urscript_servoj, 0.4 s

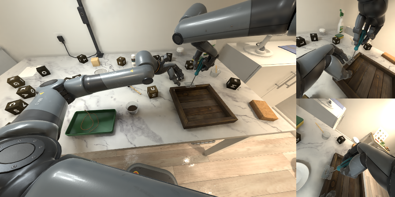R joints 125 41 -115 88 107 -97 138, 618 -144 163, 0 0 -100, 13 -99 0, 17, tips 16 27 123, 25 61 125, 6 59 124, -13 42 57. L joints 56 54 -54 118 60 -43 81, 565 -55 105, -16 -71 -68, -98 22 1, 34, tips 17 -22 124, 26 -72 125, 6 -72 124, -15 -72 121. Torso joints 441. Base. Head 13 50. Camera 126 17 442, 63 14 -76, 22 -98 0
servoj([2.1798, 0.7197, -2.0122, 1.5301, 1.8652, -1.6869, 2.3999]) # right
rq_move(210) # right
set_thumb([0.016, 0.027, 0.123]) # right
set_index([0.025, 0.061, 0.125]) # right
set_middle([0.006, 0.059, 0.124]) # right
set_ring([-0.013, 0.042, 0.057]) # right
servoj([0.9801, 0.9432, -0.9468, 2.0602, 1.0558, -0.7454, 1.4192]) # left
rq_move(164) # left
set_thumb([0.017, -0.022, 0.124]) # left
set_index([0.026, -0.072, 0.125]) # left
set_middle([0.006, -0.072, 0.124]) # left
set_ring([-0.015, -0.072, 0.121]) # left
set_torso([0.441])
set_base([0.000, 0.000, 0.0000])
set_head([0.2193, 0.8664])

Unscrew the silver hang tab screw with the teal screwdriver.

servoj([2.1767, 0.7262, -2.0154, 1.5403, 1.8605, -1.6814, 2.4042]) # right
rq_move(249) # right
set_thumb([0.018, 0.035, 0.122]) # right
set_index([0.025, 0.057, 0.123]) # right
set_middle([0.006, 0.055, 0.123]) # right
set_ring([-0.013, 0.042, 0.058]) # right
rq_move(163) # left
set_thumb([0.017, -0.021, 0.124]) # left
